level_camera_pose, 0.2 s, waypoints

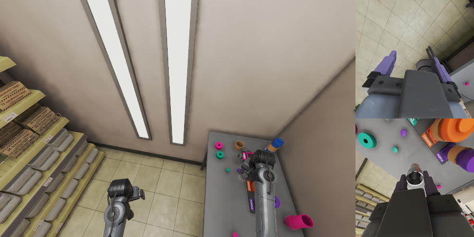R 386 771 260, 0 100 0, 70 0 -71, 45. L -231 788 142, 0 100 0, 97 0 25, 94. Base. Head -15 48. Camera 1798, 0 75 67, 100 0 0
R597693315500600500570500429045 L442697286500600500597500525094 B500500500 E500500

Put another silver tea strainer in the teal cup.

R607688323500600500573500431041
